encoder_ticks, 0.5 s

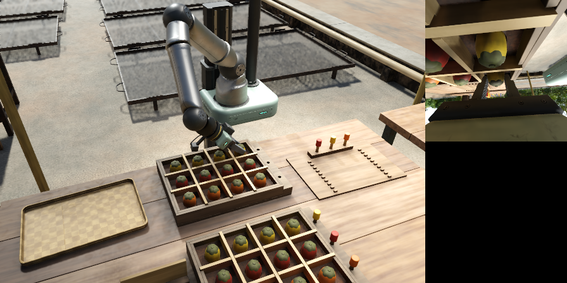R joints 72 43 45 110 11 62 54, 427 -141 67, 1 71 -70, -100 2 0, 36. Torso joints 467. Base. Camera 1298 -570 802, -75 29 -59, 36 93 -1
2872,2537,2562,3297,2173,2752,2663,36,467,0,0,2048

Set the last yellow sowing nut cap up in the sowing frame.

2866,2548,2554,3298,2168,2738,2658,51,467,0,0,2048
